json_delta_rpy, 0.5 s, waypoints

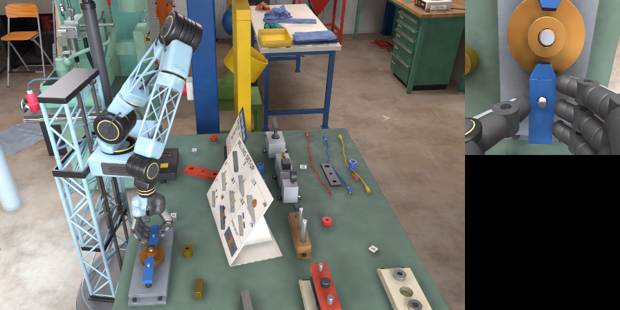R 297 -355 74, 0 -2 -100, -98 -20 0, 25, tips 0 -26 176, 30 23 178, 0 23 178, -30 23 178. Base. Camera 765 -1430 1103, -13 84 -53, 99 14 -2

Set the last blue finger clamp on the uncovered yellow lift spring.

{"arm": {"position": {"x": 0.2, "y": -0.4, "z": 16.1}, "rotation": {"roll": -0.1, "pitch": 0.0, "yaw": 0.0}, "grip": 0.19, "thumb": {"thumb_x": 0.0, "thumb_y": -2.4, "thumb_z": 0.2}, "index": {"index_x": 0.0, "index_y": 2.2, "index_z": 0.1}, "middle": {"middle_x": 0.0, "middle_y": 2.0, "middle_z": 0.1}, "ring": {"ring_x": 0.0, "ring_y": 2.1, "ring_z": 0.1}}, "base": {"forward": 0.2, "left": 0.0, "turn_left": 0.0}}
